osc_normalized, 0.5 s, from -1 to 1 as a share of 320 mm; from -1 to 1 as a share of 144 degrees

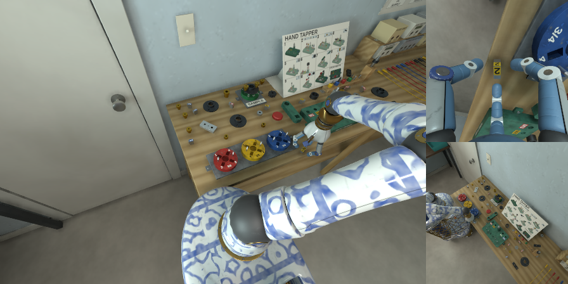R 251 -401 34, 0 0 -100, 99 -15 0, 48, tips 0 -33 146, 27 16 146, -28 16 146. Base. Head -22 55. Camera 7 124 675, 53 -21 -82, -37 -93 0

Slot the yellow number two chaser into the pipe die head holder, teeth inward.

[-0.001, 0.000, -0.015, 0.000, 0.000, 0.000, 0.41, 0.000, 0.027, 0.002, -0.021, -0.013, 0.003, 0.000, 0.000, 0.000, 0.000, 0.000, 0.000, 0.000, 0.000]
